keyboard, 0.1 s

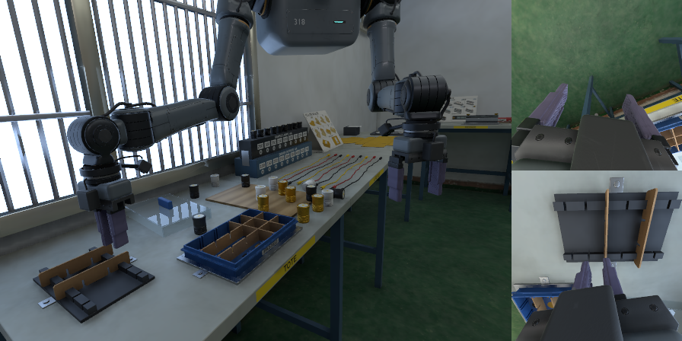R -299 250 517, 0 100 0, -90 0 44, 22. L 341 211 590, 0 100 0, -97 0 -25, 94. Base. Camera 332, -1 24 97, 100 6 0

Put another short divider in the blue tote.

R> a7 s4 e2
